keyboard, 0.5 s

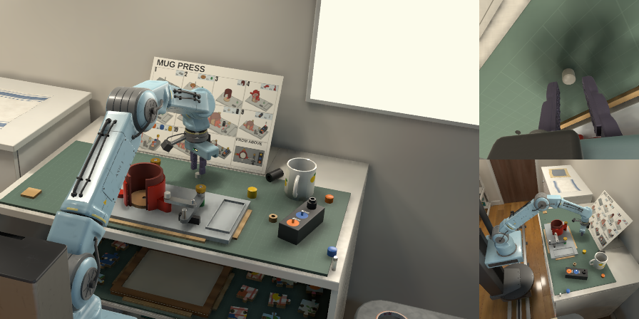R -83 861 1604, 0 100 1, 69 1 -72, 26. Base. Camera 1762, 2 46 89, 100 -5 0

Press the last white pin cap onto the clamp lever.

> d2 f15 s3
